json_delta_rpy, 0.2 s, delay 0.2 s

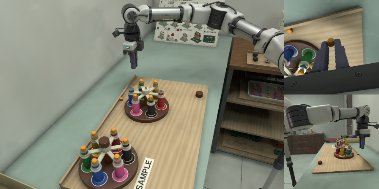R 841 0 127, 1 0 -100, 14 -99 0, 13. Base. Camera 406 742 576, 39 -71 -58, -89 -45 -5

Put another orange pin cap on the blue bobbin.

{"arm": {"position": {"x": -19.1, "y": 41.7, "z": 0.1}, "grip": 0.00}}
